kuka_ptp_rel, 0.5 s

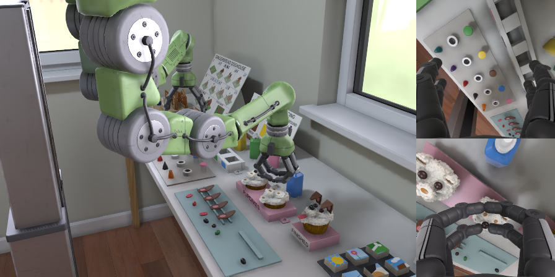R joints -26 0 60 39 141 117 -141, 521 16 86, 5 4 -100, 61 -80 0, 0, tips 18 -8 130, 18 5 130, -18 11 131, -18 -13 131. L joints 46 2 68 39 126 140 -130, 415 540 167, 0 0 -100, 86 -50 0, 126, tips 18 74 147, 18 -74 147, -18 -74 147, -18 74 147. Torso joints 787. Base. Camera -33 -890 639, 33 87 -37, 93 -36 -2

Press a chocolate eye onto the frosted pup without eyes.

R: PTP_REL {A1 0.02, A2 1.20, A3 -0.69, A4 -0.86, A5 0.45, A6 -0.35, A7 -1.47}
L: PTP_REL {A1 -0.02, A2 0.18, A3 -0.17, A4 -0.08, A5 0.05, A6 -0.08, A7 0.07}
